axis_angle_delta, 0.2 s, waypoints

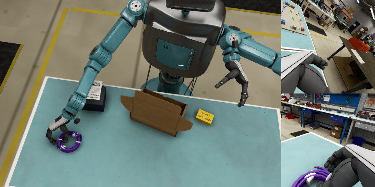R 766 -364 20, 47 25 -85, 46 -89 0, 37, tips 15 21 124, 21 73 125, 4 73 125. L 474 287 419, 95 -20 -22, -12 -93 35, 96, tips 15 12 123, 21 -106 124, 4 -106 125. Base. Camera 1164 132 1365, -51 -15 -85, -36 93 5

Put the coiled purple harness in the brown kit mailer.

right position: 0.0 0.1 -0.2; rotation: 0.23 0.91 0.34 0.2; gripper: 3.3; thumb: 0.0 0.3 0.0; index: 0.0 -0.3 0.0; middle: 0.0 -0.3 0.0
left position: 0.0 0.0 0.0
base: 0.0 0.0 0.0
